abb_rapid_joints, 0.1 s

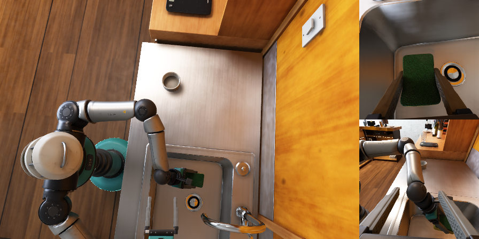R joints 73 47 -35 84 -49 91 -44, 412 -107 1139, -9 92 -37, 100 8 -5, 80. L joints 100 13 -110 92 -121 65 89, 535 -31 877, 61 -3 -79, -4 -100 1, 57. Torso joints 159. Camera 459 10 2045, -2 20 -98, 100 10 0
T_ROB_R: MoveAbsJ [72.6,46.7,-34.5,84.3,-48.6,90.7,-43.7], vmax, fine, tool0;
T_ROB_R: g_MoveTo 80.0;
T_ROB_L: MoveAbsJ [99.6,12.9,-110.5,92.1,-120.7,65.3,88.9], vmax, fine, tool0;
T_ROB_L: g_MoveTo 57.0;
Set_torso [158.8];

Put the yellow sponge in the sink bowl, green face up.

T_ROB_R: MoveAbsJ [72.7,46.7,-34.6,84.2,-48.6,90.7,-43.6], vmax, fine, tool0;
T_ROB_L: MoveAbsJ [93.8,11.2,-113.3,88.2,-124.6,60.1,88.4], vmax, fine, tool0;
T_ROB_L: g_MoveTo 56.0;
